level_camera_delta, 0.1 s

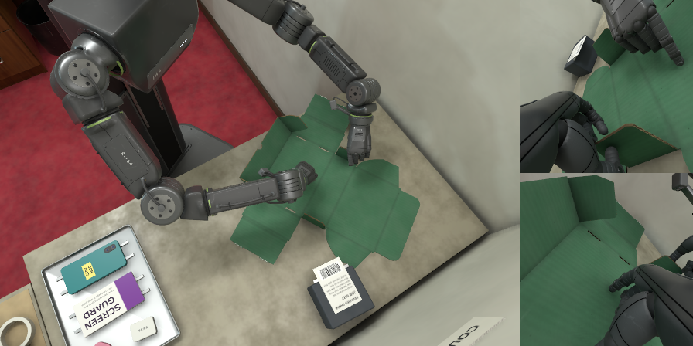R 138 939 386, 1 100 1, 62 -1 79, 61, tips 12 -12 103, 13 88 104, 6 36 62, -9 33 55, -18 33 50. L 298 898 443, 21 97 -11, 19 7 98, 9, tips 14 -24 91, 15 -54 92, 5 -36 62, -8 -33 55, -18 -33 50. Base. Camera 950, 2 92 40, 100 -3 0

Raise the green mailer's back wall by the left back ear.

R497514500499499501485t501510502i504487503m499500501r500500501l500500500 L508507511504514486499t500499498i501507497m500500500r500499500l500500500
